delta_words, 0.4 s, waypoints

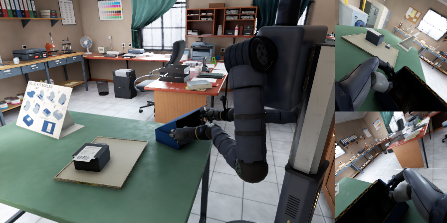R 175 510 1187, -90 42 14, 15 0 99, 2, tips 19 36 124, 25 54 126, 6 52 125, -10 43 56, -22 42 50. L 29 513 1001, -34 43 84, 93 1 37, 10, tips 13 -31 124, 24 -58 125, 7 -54 124, -10 -43 56, -22 -42 51. Base. Camera 1425, -1 37 93, 100 1 0

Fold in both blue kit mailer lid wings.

R down 3 away 1 ccw 1 close 2t499517494i497492497m500493498r500500500l501499501 L left 1 down 1 tipaway 0 open 13t501503500i500491500m500487502r500502507l501502506 B500500500
